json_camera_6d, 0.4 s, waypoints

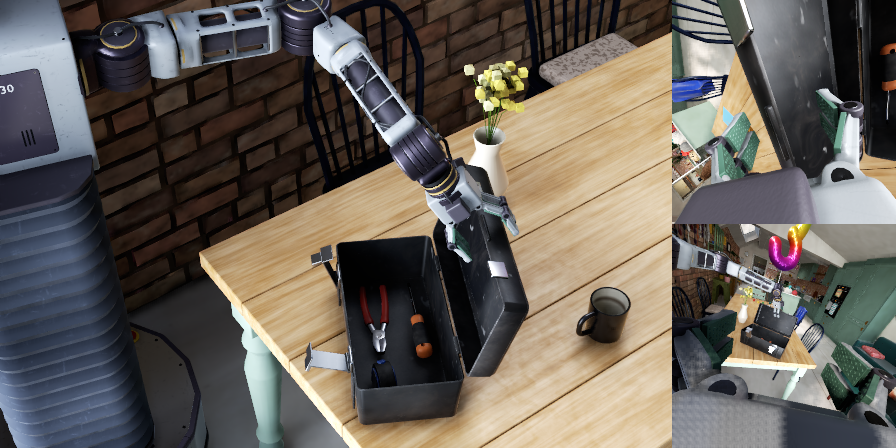R -573 88 1538, 94 -19 28, 34 63 -70, 112. L 277 23 1893, 59 63 50, -80 49 34, 87. Camera 1621, -2 -72 -69
{"right": {"position": [-0.573, 0.088, 1.538], "rotation": [0.041, -0.755, -0.654, 0.335, 0.627, -0.703], "gripper": 0.112}, "left": {"position": [0.277, 0.023, 1.893], "rotation": [0.033, 0.604, -0.796, -0.803, 0.490, 0.339], "gripper": 0.087}}

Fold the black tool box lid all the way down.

{"right": {"position": [-0.572, 0.089, 1.538], "rotation": [0.040, -0.756, -0.654, 0.336, 0.626, -0.704], "gripper": 0.112}, "left": {"position": [0.282, 0.042, 1.912], "rotation": [0.029, 0.607, -0.794, -0.807, 0.483, 0.340], "gripper": 0.084}}
